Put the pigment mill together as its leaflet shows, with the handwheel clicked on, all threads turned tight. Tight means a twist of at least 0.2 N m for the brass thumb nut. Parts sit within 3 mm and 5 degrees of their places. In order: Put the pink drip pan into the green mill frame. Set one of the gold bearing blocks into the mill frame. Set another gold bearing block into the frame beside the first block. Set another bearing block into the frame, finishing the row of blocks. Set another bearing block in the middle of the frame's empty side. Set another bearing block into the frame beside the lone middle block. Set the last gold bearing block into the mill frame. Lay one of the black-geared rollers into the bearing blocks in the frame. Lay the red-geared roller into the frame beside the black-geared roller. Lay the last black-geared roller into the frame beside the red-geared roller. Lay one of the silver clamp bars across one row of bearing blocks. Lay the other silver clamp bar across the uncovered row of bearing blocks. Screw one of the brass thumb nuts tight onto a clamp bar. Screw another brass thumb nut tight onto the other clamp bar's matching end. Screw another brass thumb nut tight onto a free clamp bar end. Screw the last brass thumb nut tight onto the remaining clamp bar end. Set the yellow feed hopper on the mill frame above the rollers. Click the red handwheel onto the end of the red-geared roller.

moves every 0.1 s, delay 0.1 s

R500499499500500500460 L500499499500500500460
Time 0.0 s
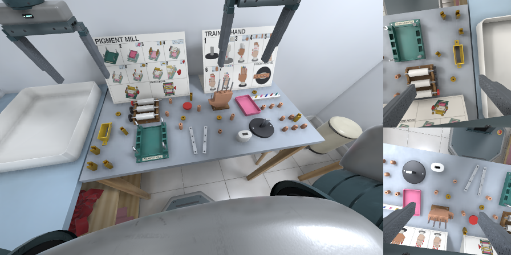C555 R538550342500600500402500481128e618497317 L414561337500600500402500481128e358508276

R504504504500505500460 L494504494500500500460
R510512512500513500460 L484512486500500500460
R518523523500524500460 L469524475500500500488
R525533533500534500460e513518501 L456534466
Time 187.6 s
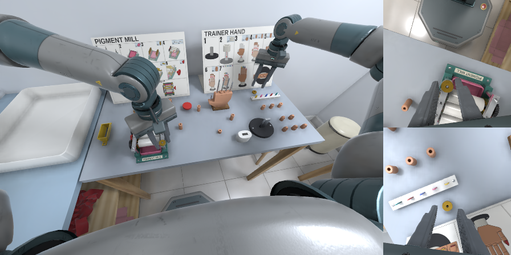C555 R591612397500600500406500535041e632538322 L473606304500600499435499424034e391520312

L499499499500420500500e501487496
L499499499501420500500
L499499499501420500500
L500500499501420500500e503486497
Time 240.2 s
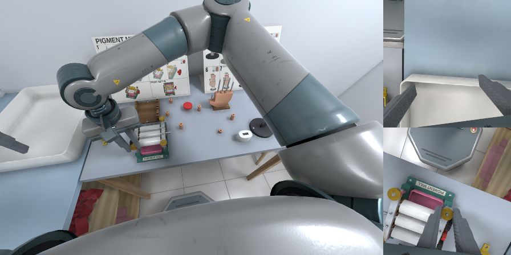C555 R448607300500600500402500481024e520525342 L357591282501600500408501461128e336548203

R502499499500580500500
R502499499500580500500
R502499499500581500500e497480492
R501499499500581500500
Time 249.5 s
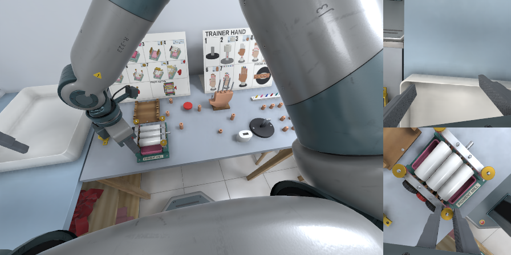C555 R448607300500600500571500429035e513487319 L357591282501600500408501461128e336548204

R501498500
R500496500
R498485501
R494474503500498500500
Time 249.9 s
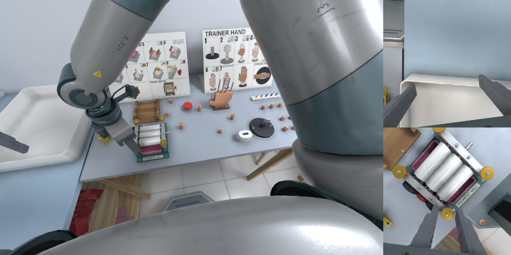C555 R448606300500600500570500429035e513487319 L357591282501600500408501461128e336548204

R488471508501486499500
R481476512502473498540
R476487516502461498540
R473495518503455498540
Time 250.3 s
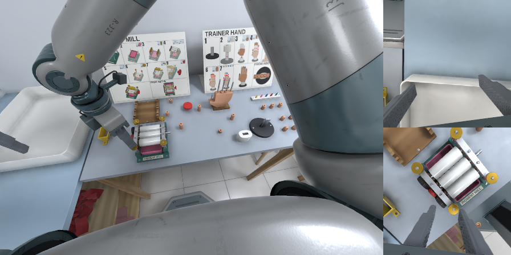C555 R441598304501600501587499451086e513489321 L357591282501600500408501461128e336548204

R473502518503452499522
R473505518504451500500
R473508518504450500500
R473510518504450501500
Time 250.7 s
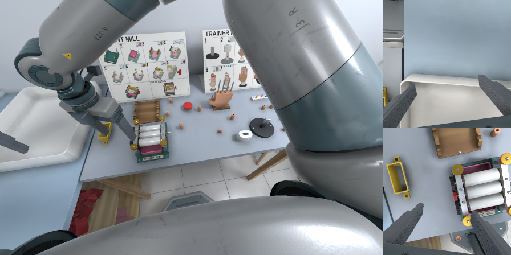C555 R434599309501600505600500495097e509498325 L357591282501600500408501461128e336548204

R472511518504449501500
R471511517504449502500
R471511518504449502500
R472511517504450503500
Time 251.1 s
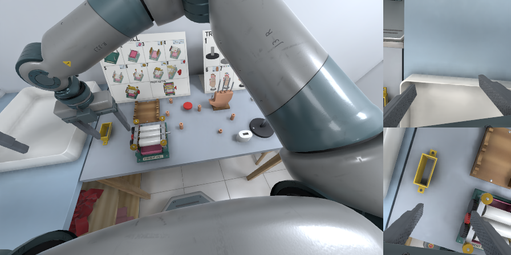C555 R425603314496600507588500548097e506508328 L357591282501600500408501461128e336548204

R472511517503450503500
R472511516503450504500
R471511516503449504500
R471512516502449504500
